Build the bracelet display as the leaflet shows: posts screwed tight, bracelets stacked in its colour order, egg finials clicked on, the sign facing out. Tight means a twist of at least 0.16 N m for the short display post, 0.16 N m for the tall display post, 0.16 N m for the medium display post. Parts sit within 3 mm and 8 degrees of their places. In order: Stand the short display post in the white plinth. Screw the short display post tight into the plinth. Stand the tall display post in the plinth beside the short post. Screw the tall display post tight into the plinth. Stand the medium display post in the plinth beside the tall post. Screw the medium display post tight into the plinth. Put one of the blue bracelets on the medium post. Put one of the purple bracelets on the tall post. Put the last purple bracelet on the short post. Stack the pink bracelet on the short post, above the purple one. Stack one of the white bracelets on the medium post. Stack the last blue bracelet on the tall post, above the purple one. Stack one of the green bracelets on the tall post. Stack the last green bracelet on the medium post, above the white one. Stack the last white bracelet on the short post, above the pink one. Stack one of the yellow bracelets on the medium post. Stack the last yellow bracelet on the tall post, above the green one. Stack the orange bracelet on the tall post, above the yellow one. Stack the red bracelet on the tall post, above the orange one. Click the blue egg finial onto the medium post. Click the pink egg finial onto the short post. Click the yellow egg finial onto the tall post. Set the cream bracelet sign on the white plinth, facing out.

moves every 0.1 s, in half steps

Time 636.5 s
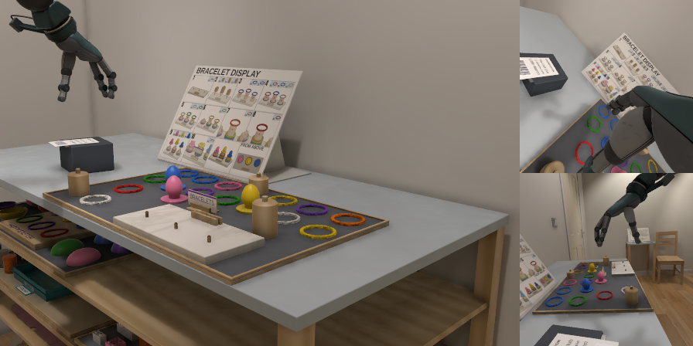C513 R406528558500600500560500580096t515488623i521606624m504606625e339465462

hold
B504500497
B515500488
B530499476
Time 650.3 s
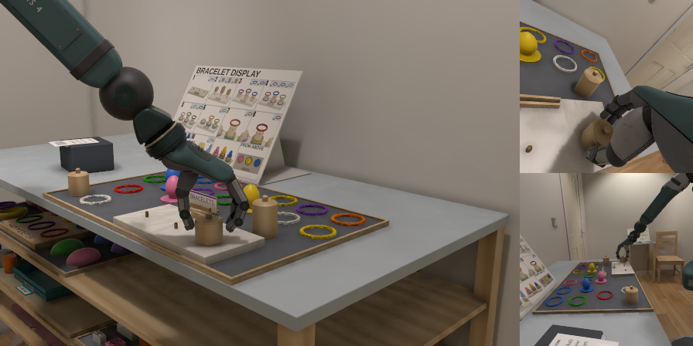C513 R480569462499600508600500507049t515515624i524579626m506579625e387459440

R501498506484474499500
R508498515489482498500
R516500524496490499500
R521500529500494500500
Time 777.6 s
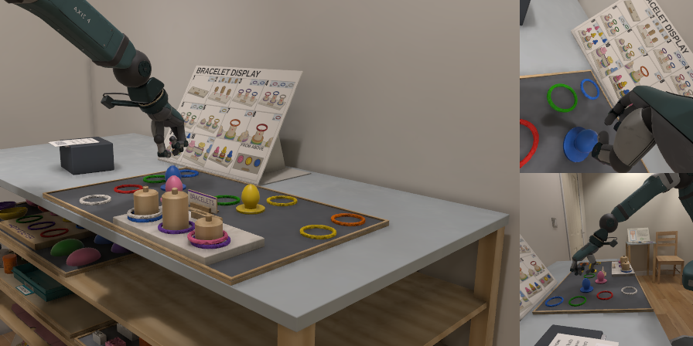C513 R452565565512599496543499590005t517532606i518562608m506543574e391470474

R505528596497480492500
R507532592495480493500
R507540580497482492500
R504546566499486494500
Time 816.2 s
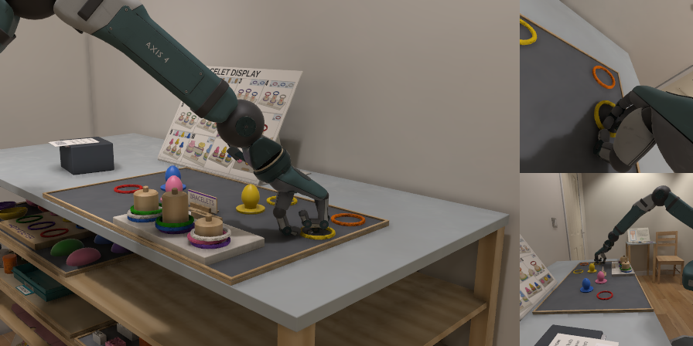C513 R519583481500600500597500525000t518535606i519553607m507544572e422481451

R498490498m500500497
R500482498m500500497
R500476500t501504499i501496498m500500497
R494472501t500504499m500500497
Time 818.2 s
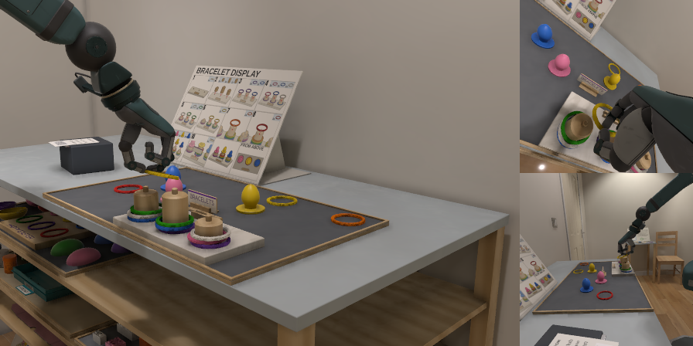C513 R449557489489599493586513549000t518537606i519553608m507544565e367456438

R449506512499492504500
R471510509
R487504506500498502500
hold
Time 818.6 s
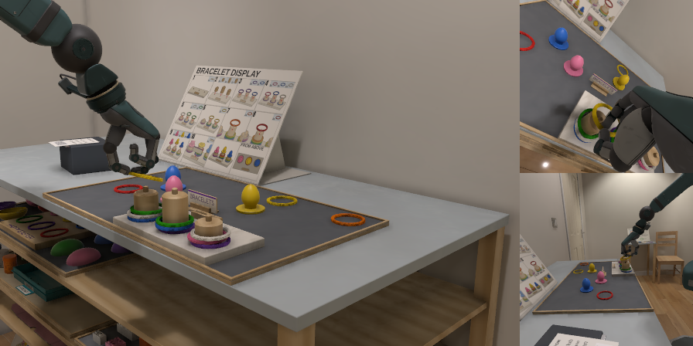C513 R444558490488599493584515552000t518537606i519553608m507544565e364456436

hold
Rt500502499i501495496
hold
R500502500
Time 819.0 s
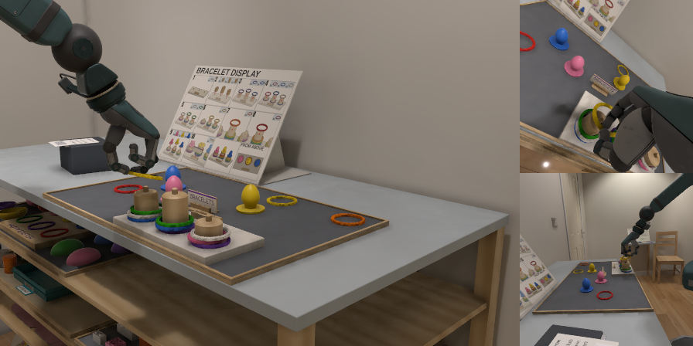C513 R444558490487599493584515552000t518536606i519553608m507544565e364456436

R500506502504506499500
R498512502508510501500
R499514504508512501500
R499514504508512501500
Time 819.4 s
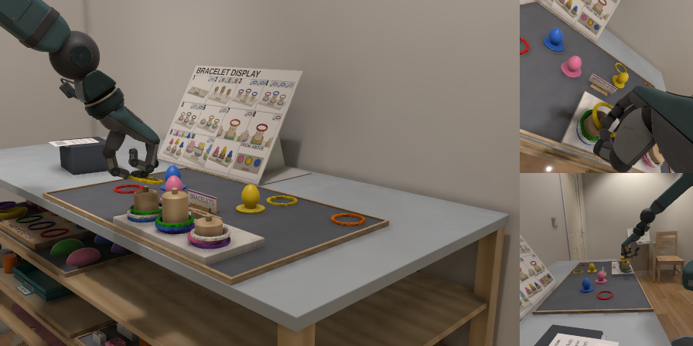C513 R444561491487599498588513546000t518536606i519553608m507544565e365456437

R498516502506508499500
R498516498
R500514498
R500510500i500497498
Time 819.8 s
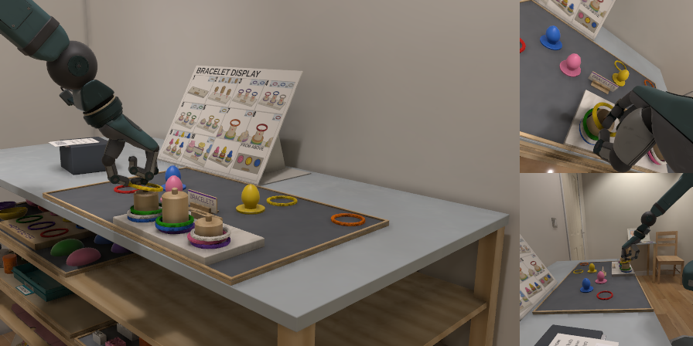C513 R443564491487599500589511544000t518536606i519553608m507544565e366456438

Rt500501500i500499499
Rt500499500i500501500
Rt500496500i500503500
Rt500494500i500505500
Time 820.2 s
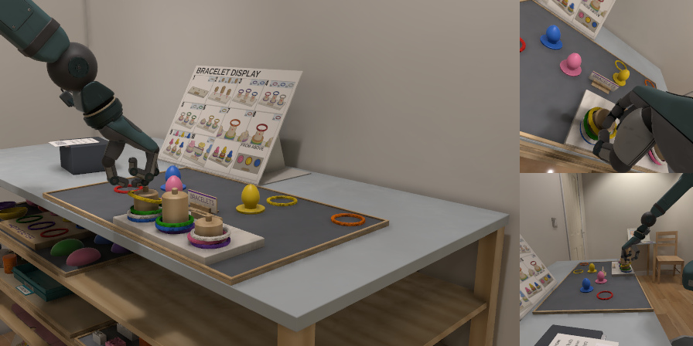C513 R443564491487599500589511544001t518534606i519555608m507544565e366456438

Rt500496500i499508500m500499504
Rt500499500m500500506
Rm499500506
Rm499500505
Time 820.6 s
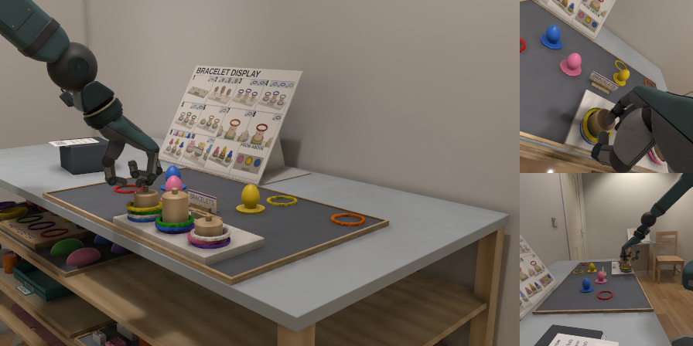C513 R443564491487599500589511544006t518532606i518562608m506544571e366456438

Rm500500504
Rm500500502
Rm500500501
hold
R500498500
R500486500
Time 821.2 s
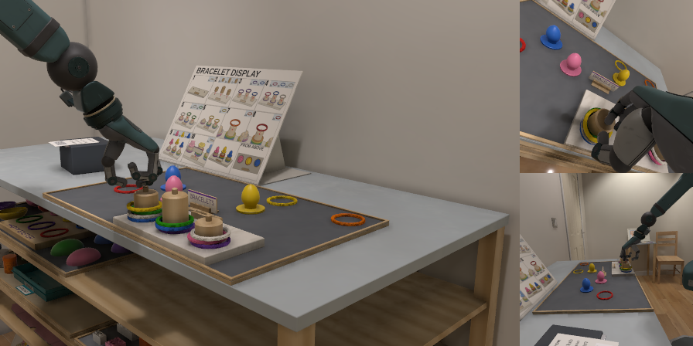C513 R443564491487599500589511544006t518532606i518562608m506543574e366456438

R504474501500502500500
R520474509504506499500
R540482522506510499500
R564490532510514498500
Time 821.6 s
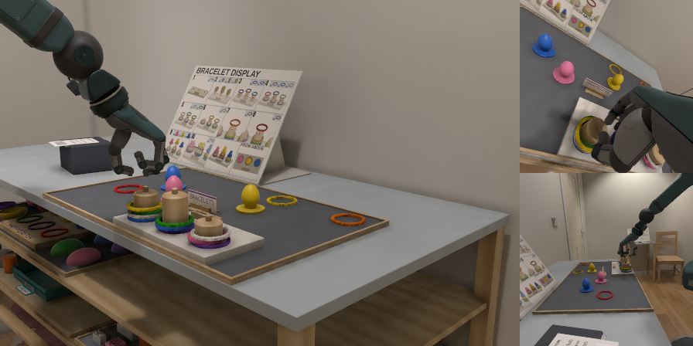C513 R448559494487599503591510541006t518532606i518562608m506543574e367456438

R579496540514518498500
R586500543516520497500
R586504543516520497500
R586506543516520497500
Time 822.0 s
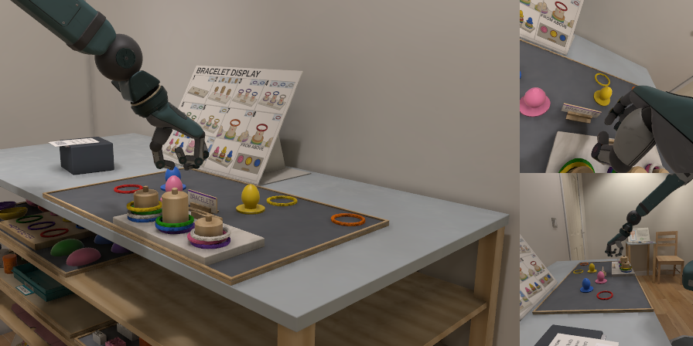C513 R465559504489598515596506528006t518532606i518562608m506543574e380458446

R586508543516518497500
R588510543516518497500
R586514543518518497500
R586516543518518497500
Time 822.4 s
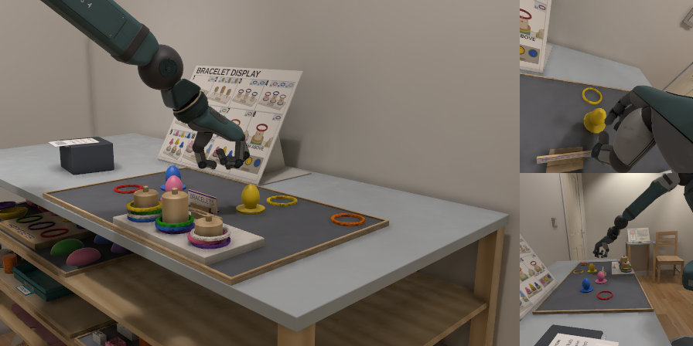C513 R484561514493596527599503515006t518532606i518562608m506543574e395464454

R586518543518518497500
R586522541518516497500
R584526541518516497500
R584530541518516497500
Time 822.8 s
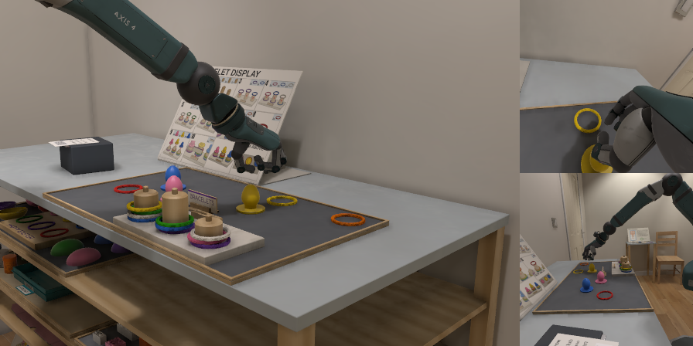C513 R502566524498592539600501503006t518532606i518562608m506543574e409473462

R579536538518514497500
R568542534516512497500
R555546526512510498500
R535544517508506497500
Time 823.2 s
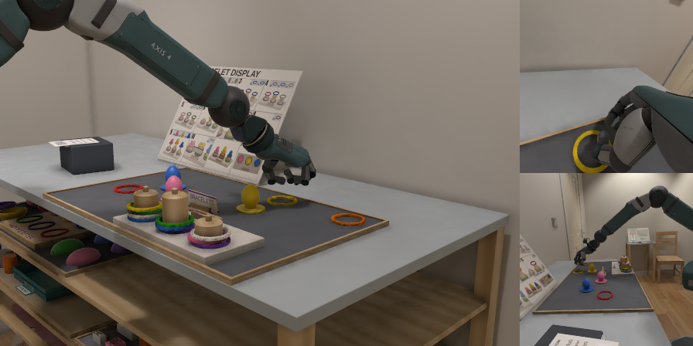C513 R517574532502588548600501494006t518532606i518562608m506543574e420486468

R519536507506504497500
R506518501
R502506498
hold
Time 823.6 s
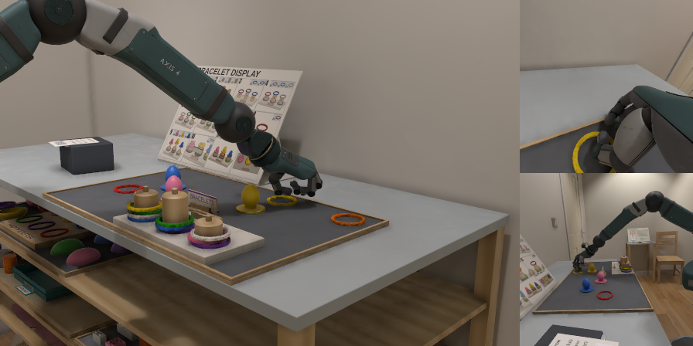C513 R519579533504586550600500492006t518532606i518562608m506543574e423489469

hold
R500510500
R498520500
R498522500
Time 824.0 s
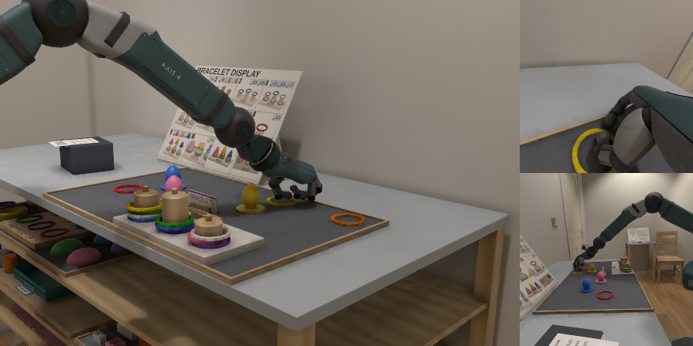C513 R519582533504586550600500492006t518532606i518562608m506543574e423490470

R500516500
hold
hold
Rt500505500i500495500
hold
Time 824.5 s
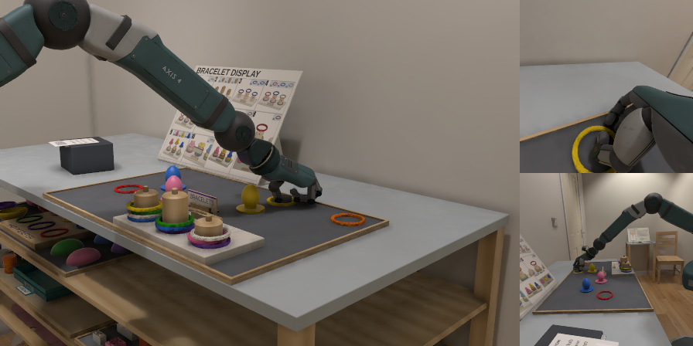C513 R519583533504586550600500492005t518532606i518562608m506543574e424491470

Ri500495500
Ri501495500
Ri501495500
Rt500501500i501495500
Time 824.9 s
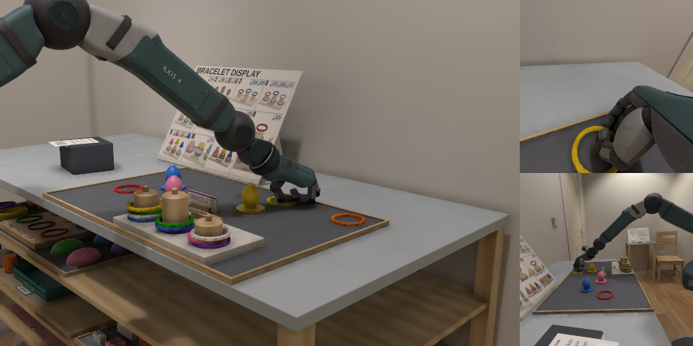C513 R519583533504586550600500492000t518537606i519556608m506543574e424491470

Rt500497500i500499499
Rt500500499i500498498m500500499
Rt500502499i500497498m500500497
R500494500t500502499
